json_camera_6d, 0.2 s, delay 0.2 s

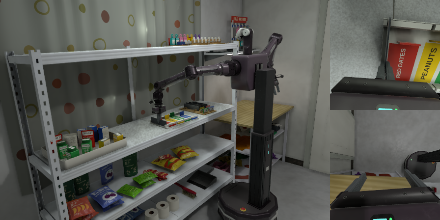R 1113 -175 2441, 30 95 9, -61 27 -74, 110. L -46 89 1985, 4 97 25, 77 -19 61, 3. Base. Camera 633, -5 -97 -26
{"right": {"position": [1.113, -0.175, 2.441], "rotation": [0.730, -0.170, -0.663, -0.614, 0.265, -0.744], "gripper": 0.110}, "left": {"position": [-0.046, 0.089, 1.985], "rotation": [-0.641, -0.171, 0.748, 0.766, -0.194, 0.613], "gripper": 0.003}, "base": [0.000, 0.000, 0.000]}

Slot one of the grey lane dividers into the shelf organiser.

{"right": {"position": [1.113, -0.175, 2.440], "rotation": [0.730, -0.169, -0.662, -0.614, 0.264, -0.744], "gripper": 0.110}, "left": {"position": [-0.044, 0.091, 1.986], "rotation": [-0.641, -0.172, 0.748, 0.766, -0.202, 0.611], "gripper": 0.013}, "base": [0.000, 0.000, 0.000]}
